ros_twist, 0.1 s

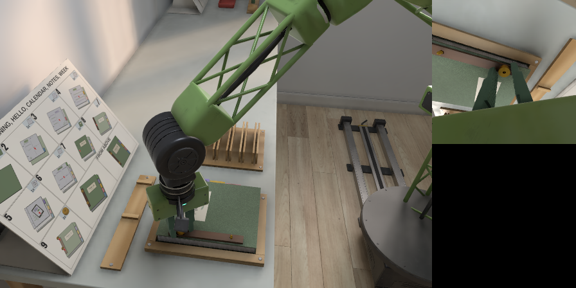R 1039 106 41, 0 0 -100, 100 9 0, 28. Base. Camera 1116 551 659, -25 -72 -64, -95 32 1

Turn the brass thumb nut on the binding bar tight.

twist: {linear: {x: 0.000, y: 0.000, z: 0.000}, angular: {x: 0.01, y: 0.04, z: 1.60}}
gripper: {position: 0.028}
cmd_vel: {linear: {x: 0.000, y: 0.000}, angular: {z: 0.00}}
